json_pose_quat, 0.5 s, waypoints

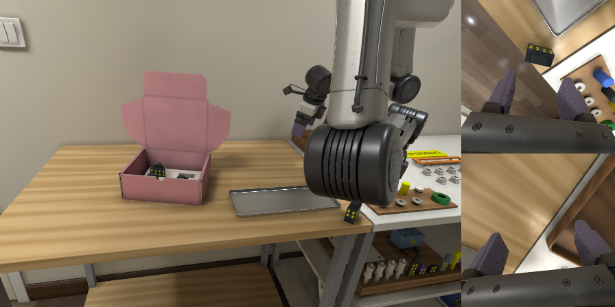R 200 -157 947, 21 -17 -96, -2 -99 17, 94. L -53 68 904, 14 0 -99, -6 -100 -1, 59. Base. Camera -59 746 1239, 47 -78 -41, -84 -54 5
{"right": {"position": [0.200, -0.157, 0.947], "rotation": [0.086, 0.990, 0.000, 0.109], "gripper": 0.094}, "left": {"position": [-0.053, 0.068, 0.904], "rotation": [0.001, -0.997, 0.028, -0.068], "gripper": 0.059}, "base": [0.000, 0.000, 0.000]}

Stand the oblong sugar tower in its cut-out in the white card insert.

{"left": {"position": [-0.031, 0.067, 0.845], "rotation": [-0.005, -0.996, 0.060, -0.068], "gripper": 0.054}}
